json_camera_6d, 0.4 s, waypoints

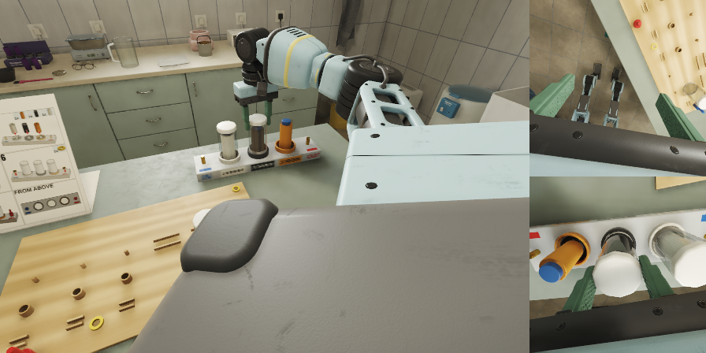R -21 -157 764, 2 77 64, -90 29 -32, 56. L -303 108 170, 0 77 64, 34 -60 72, 110. Base. Head -70 40. Camera 509, 0 -77 -64
{"right": {"position": [-0.021, -0.157, 0.764], "rotation": [0.427, 0.571, -0.701, -0.904, 0.286, -0.317], "gripper": 0.056}, "left": {"position": [-0.303, 0.108, 0.170], "rotation": [-0.940, -0.219, 0.263, 0.343, -0.601, 0.722], "gripper": 0.110}, "base": [0.000, 0.000, 0.000], "head": [-1.221, 0.695]}

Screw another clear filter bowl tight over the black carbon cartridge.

{"right": {"position": [-0.023, -0.156, 0.764], "rotation": [-0.326, 0.604, -0.727, -0.945, -0.196, 0.261], "gripper": 0.046}, "left": {"position": [-0.303, 0.108, 0.170], "rotation": [-0.939, -0.219, 0.264, 0.343, -0.601, 0.722], "gripper": 0.110}, "base": [0.000, 0.000, 0.000], "head": [-1.220, 0.696]}
